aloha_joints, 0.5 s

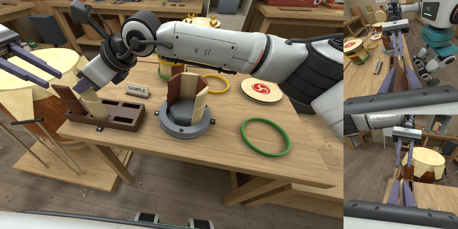R joints 94 -2 -84 82 -87 41 1, 428 296 169, 8 82 -57, 99 -10 0, 13. L joints 95 70 -83 60 -38 109 -90, 438 389 183, -8 -81 -58, -100 10 0, 38. Torso joints 257. Base. Head 6 49. Camera 147 8 403, 65 6 -76, 10 -100 0
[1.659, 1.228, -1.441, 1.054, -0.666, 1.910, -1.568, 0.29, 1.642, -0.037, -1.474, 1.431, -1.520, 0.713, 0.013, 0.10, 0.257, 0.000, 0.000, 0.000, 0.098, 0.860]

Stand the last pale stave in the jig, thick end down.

[1.659, 1.226, -1.441, 1.053, -0.666, 1.910, -1.568, 0.29, 1.822, 0.076, -1.497, 1.598, -1.608, 0.732, 0.361, 0.00, 0.257, 0.000, 0.000, 0.000, 0.097, 0.859]
